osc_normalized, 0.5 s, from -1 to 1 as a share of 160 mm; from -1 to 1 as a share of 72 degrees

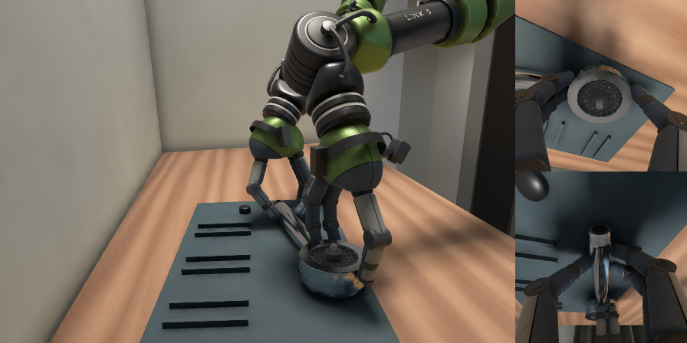R 527 192 35, -4 29 -96, -99 -13 0, 20, tips 0 -19 144, 12 18 146, -12 16 146. L 503 366 49, 0 -1 -100, -14 99 -1, 69, tips 0 44 145, 12 -39 146, -12 -46 146. Camera 671 727 268, -18 -94 -29, -98 20 -4

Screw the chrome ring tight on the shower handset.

[0.000, -0.001, 0.000, 0.000, 0.000, 0.000, 0.93, 0.000, -0.006, 0.006, 0.000, -0.008, -0.006, 0.000, 0.000, 0.000, -0.001, 0.003, 0.001, -0.001, 0.003, -0.178, 0.15, 0.000, -0.030, -0.010, 0.000, 0.029, -0.007, 0.000, 0.029, -0.010]
